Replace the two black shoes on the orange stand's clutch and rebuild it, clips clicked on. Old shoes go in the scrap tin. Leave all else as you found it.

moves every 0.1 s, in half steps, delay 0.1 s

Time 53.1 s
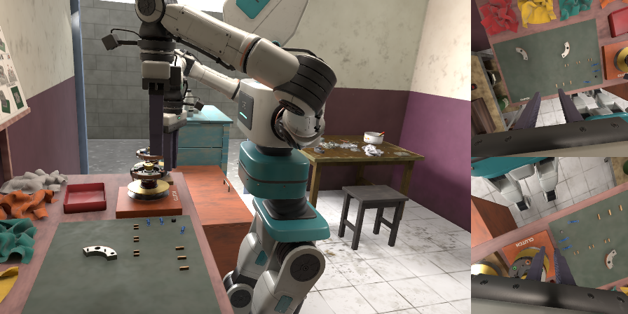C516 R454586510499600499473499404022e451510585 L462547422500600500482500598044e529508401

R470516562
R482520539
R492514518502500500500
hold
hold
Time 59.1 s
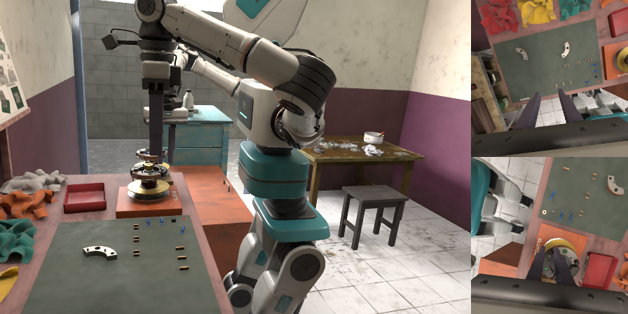C516 R447586522500600499408500462022e453506597 L462547422500600500482500598044e529508401

R431510578502516502500
R445514561500514502500
R463516538500512500500
R481512518
hold
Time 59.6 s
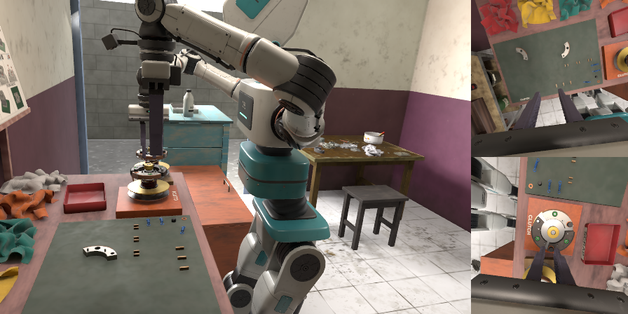C516 R431589540501600499403500476022e454510611 L462547422500600500482500598044e529508401

R500500500
hold
R500502500
R502510500
R502518500
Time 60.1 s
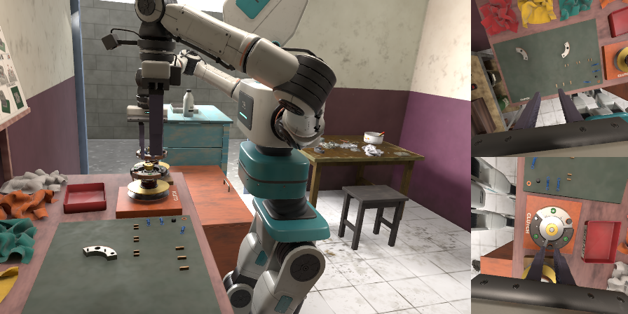C516 R430589541500600500403500476022e454510611 L462547422500600500482500598044e529508401

R500518500
R500514500
R500510500
R500508500
hold
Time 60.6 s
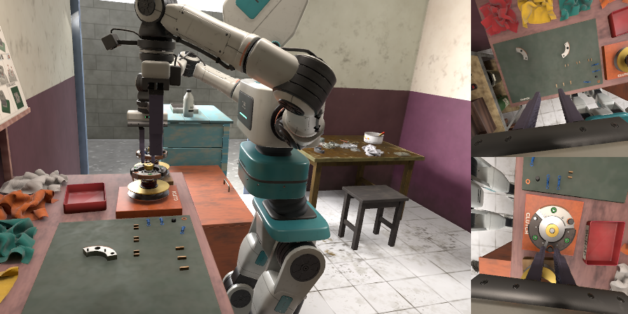C516 R430593541500600500403500476022e453512611 L462547422500600500482500598044e529508401

hold
R500498500500500502478
hold
hold
hold
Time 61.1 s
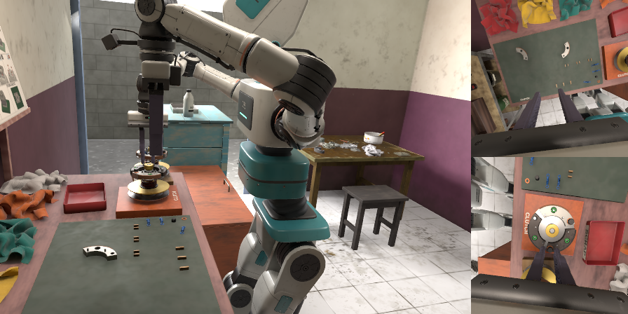C516 R430594541499600500403499476022e453512611 L462547422500600500482500598044e529508401

hold
hold
hold
hold
R500490500
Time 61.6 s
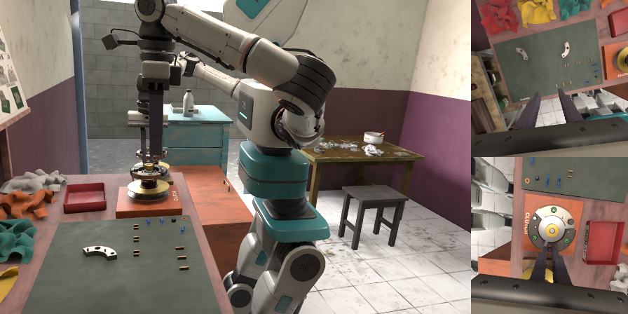C516 R430594541500600500403500476013e453512611 L462547422500600500482500598044e529508401

R502480500
R500470498
R505464493
R517478472
R527484443e494482452
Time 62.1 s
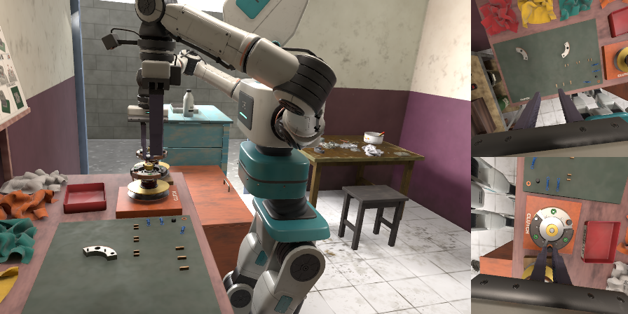C516 R431589540499600500403499476013e454510611 L462547422500600500482500598044e529508401

R539490422e492480432
R546494410e494484424
R548496408e495490419
R548498408e499494416
R548504408e503498416
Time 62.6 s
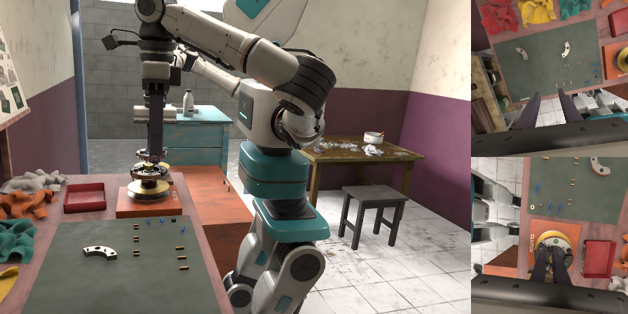C516 R441586520499600501403500476013e453506593 L462547422500600500482500598044e529508401

R546512410e505504415
R545526413e507512415
R544542417e507522417
R538560429e507532425
R530576440e505540436
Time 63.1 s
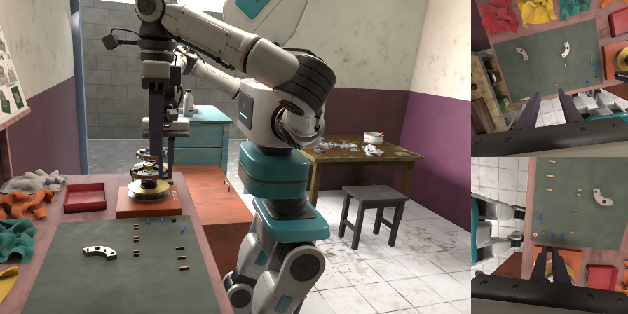C516 R454591496500600501403500476013e454508569 L462547422500600500482500598044e529508401

R520588457e503546446
R514594470e500548461
R509590484e498548472
R505578493e498542480
R500554498e498528490
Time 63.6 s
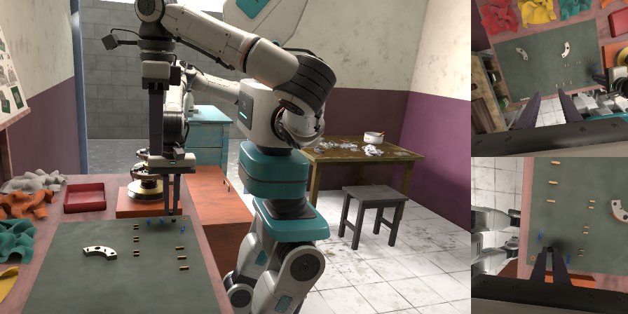C516 R460615485500600500403500476013e455520555 L462547422500600500482500598044e529508401

R498532500
R500516500
R500506500500500500510
R500502500500500500509
hold
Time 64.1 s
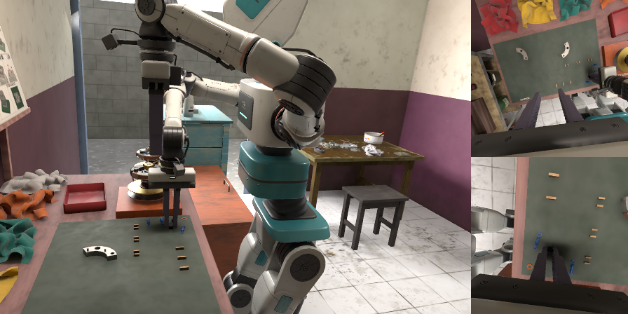C516 R460623485500600500403500476013e455525553 L462547422500600500482500598044e529508401

hold
hold
hold
R500478500 L493514485500492500500
R500452502 L486528470500482500500
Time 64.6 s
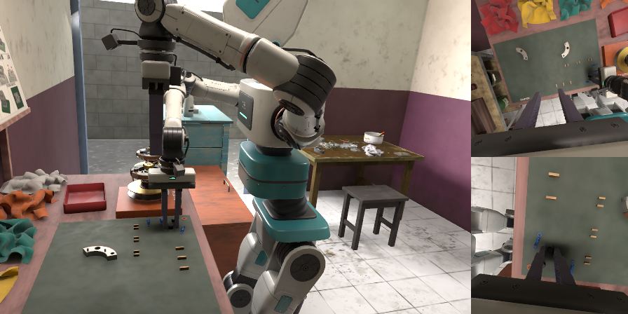C516 R460623485500600500403500476022e455525553 L462548422500600500481500598044e529508401

R497426505 L478544454500472500500
R492410512 L472554443500466500500
R487404523 L468558437500462500500
R483408534 L468558437500462500500e491512498
R474418550 L469558439498462500500
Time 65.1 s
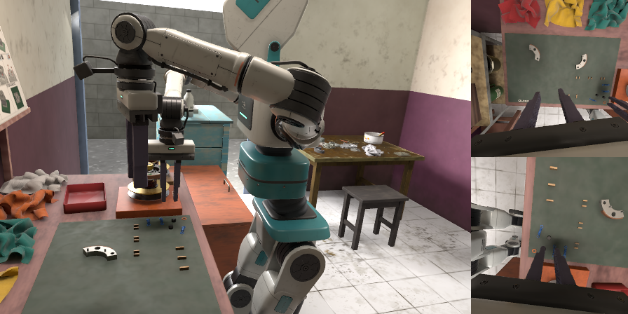C516 R458601488499600500403499476022e455514560 L455561407501600501453500588044e527513399

R467432564 L469558439498462502500
R461450578 L469558439498462502500
R457468585e493482583 L471556439498464500500
R452484590e495490583 L476544452498472500500
R452494592e497498582 L483530469498480502500
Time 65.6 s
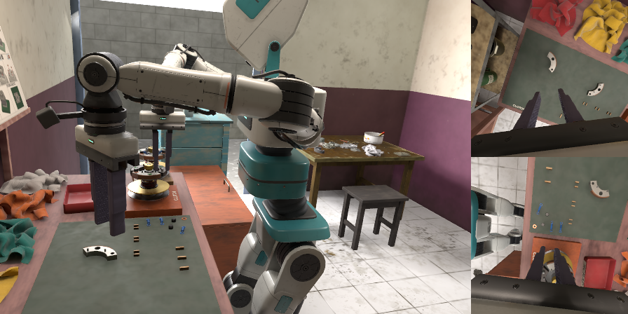C516 R448586508499600499403499476022e453506580 L447577391501600500425500567044e522517399

R452498592e499506582 L490516484498488502500
R452502592e502510579
R454506590e506512574 L500500500500500500500
R457510585e508514568 L500498502
R467514564e506514550
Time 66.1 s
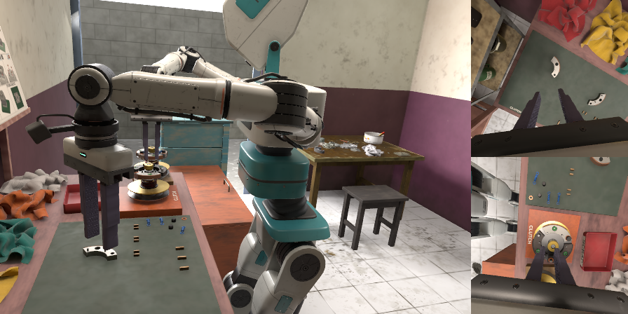C516 R434587533500600499403499476022e453507603 L446580388500600500421500561044e520518400

R478516541e504512530
R488512521
hold
hold
hold
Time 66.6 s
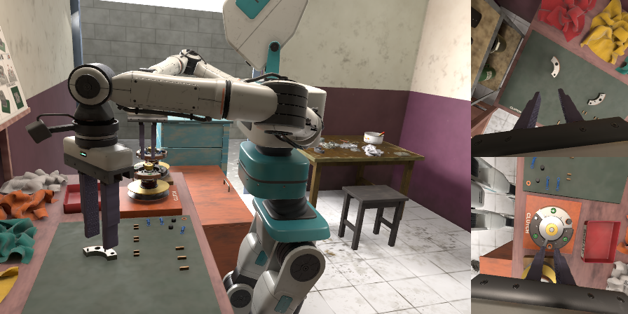C516 R430589541500600500403500476022e454510611 L446580388500600500421500561044e520518400

R502512500500502500500
R502522500
R502524500
R500520498
R500514498
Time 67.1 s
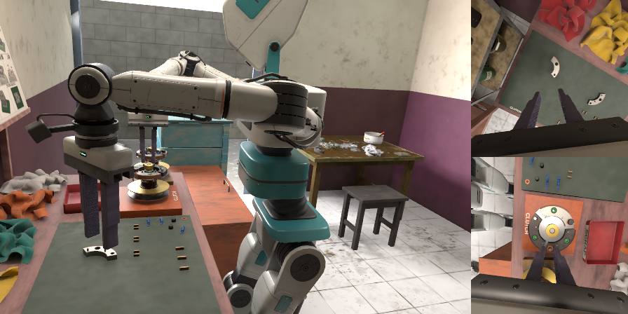C516 R430594541500600500403500477022e454511611 L446580388500600500421500561044e520518400

R500508500
hold
R500502500500502500478
hold
hold
hold
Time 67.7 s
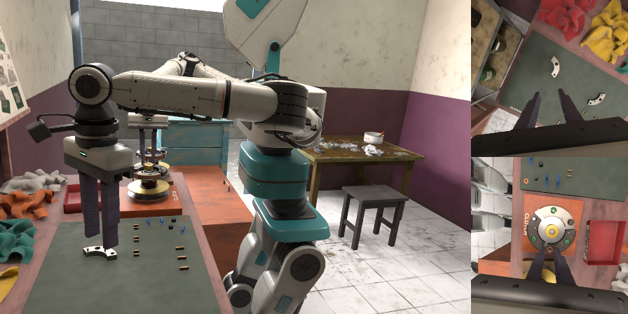C516 R430595541500600500402499478021e453512611 L446580388500600500421500561044e520518400

hold
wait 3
R500484500
R499466496
R497460476
R496466450
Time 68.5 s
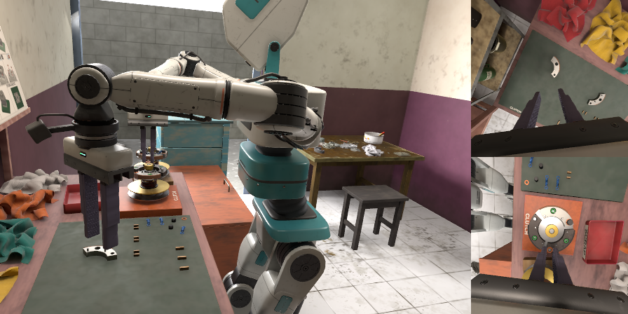C516 R430591540500600500402500478015e454511611 L446580388500600500421500561044e520518400

R491476420502502500500e487486421
R489488400e487492401
R489496392500502500500e490504396
R489504392e495514397
R488520396498502500500e497526400
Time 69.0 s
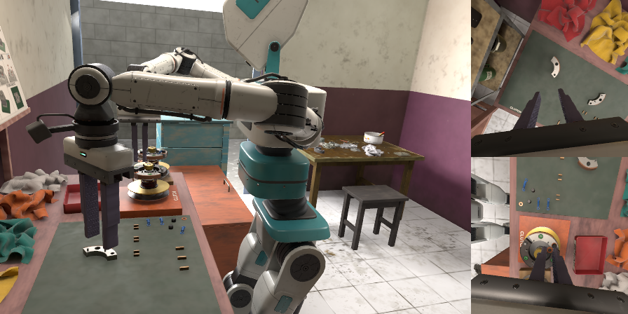C516 R428586519501600501402501479015e451509589 L446580388500600500421500561044e520518400

R488536402498502502500e502534403
R490560414498502502500e505544415
R492580432498504502500
R492596453
R493602469
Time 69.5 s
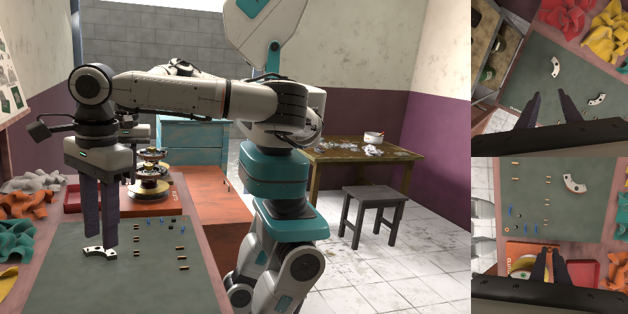C516 R426598494501600501402501482015e452520563 L446580388500600500421500561044e520518400

R496598482498502502500
R498586492
R498560498498502500500
R498536500
R500518500
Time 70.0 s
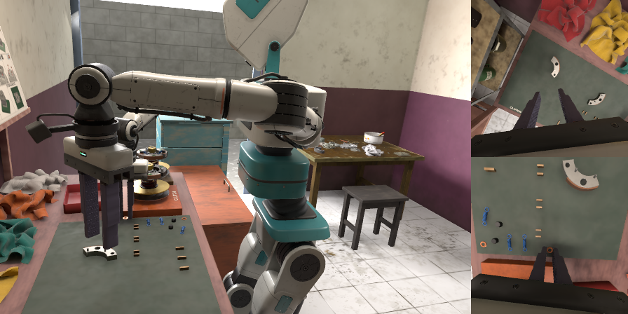C516 R425622489500600500401500483015e452534556 L446580388500600500421500561044e520518400

R500508500500500500510
R500502500500500500507
hold
hold
hold
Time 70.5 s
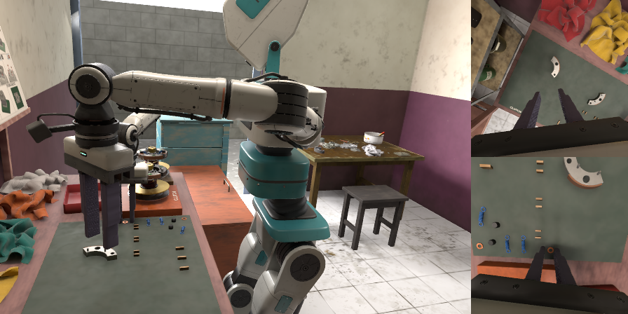C516 R426624489500600500401500483022e452535556 L446580388500600500421500561044e520518400

hold
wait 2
R498478500500502500500 L480490494
R498450500500506500513 L459482488
R499420504500514500500 L440494486
R499400513500522500500 L431520482
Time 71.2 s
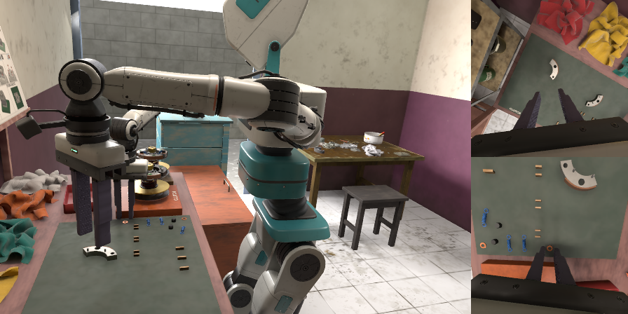C516 R425619489500600500401500485022e452532557 L441578386500600500421500561044e515517402

R499394523500526500500 L441558484
R500400537502528500500e504432538 L459590488
R500412557502530500500e501436555 L476604493
R498428576500530498500e500442576 L487606495
R496456595500528498500e497458591 L491604498
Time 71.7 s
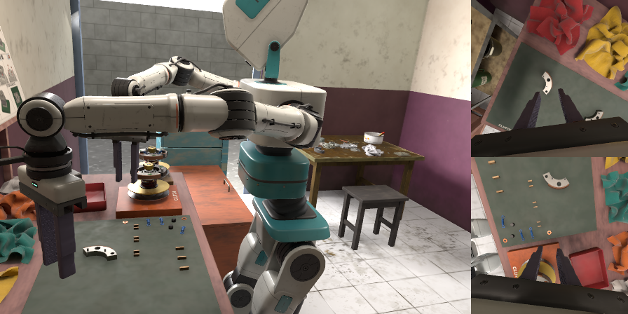C516 R425592498499600500401499510034e452515568 L428595383501600501421500561044e498525409

R496482605502526498500e498472598 L494598499
R496498609502524498500 L498578500
R498506605502522500500 L500556498
R497514582502518500500 L500542498
R499518553502514500500 L500534500
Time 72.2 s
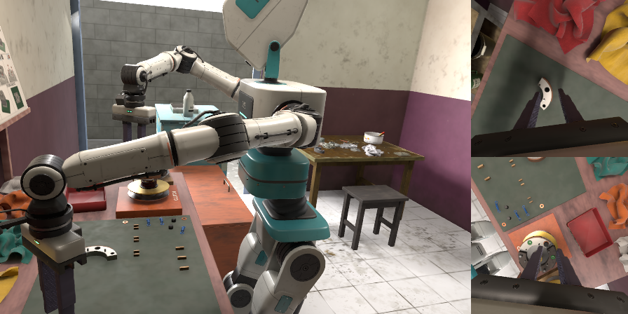C516 R424587525499600500406500534034e452507594 L427618383500600500421500561044e496536409

R499514525502508500500 L500520500
hold
hold
L500484498
L502470498
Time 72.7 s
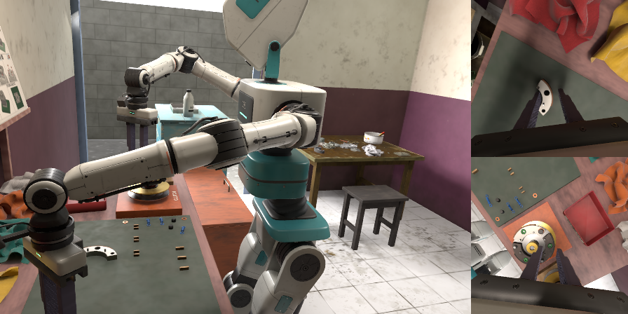C516 R424589533500600500408499540034e453507600 L427623383500600500421500561044e495538410

L505468497
L507480496
L505502497
L502522500
L500528500500498500500
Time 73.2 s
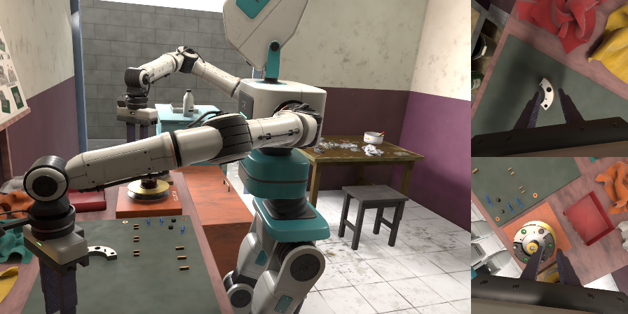C516 R424589533500600501408500540034e453507600 L428618382500600500421500561044e497536408

L500526500
L500514500500500500500
hold
hold
R500510500 L500500500
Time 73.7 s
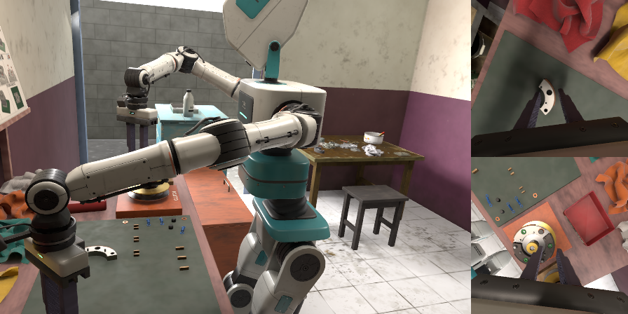C516 R424589532500600501408500540034e452507600 L428623382500600500420500560044e496538409

R500522500
R500528500
R500526500
R500522500
R500520502
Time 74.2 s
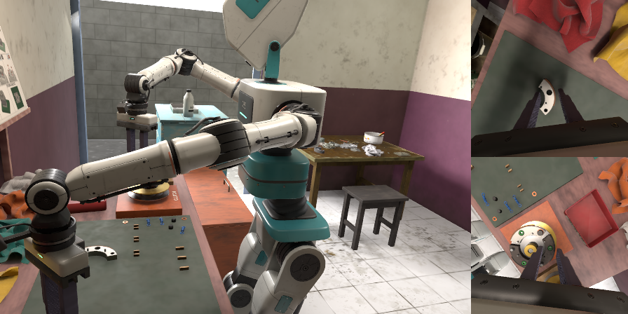C516 R424594532500600501408500540034e451510600 L428623382500600500420500561044e496538409

R500514502
R500506500
hold
R500500500498500500465 L500500500500500500460
L500500500500500500460
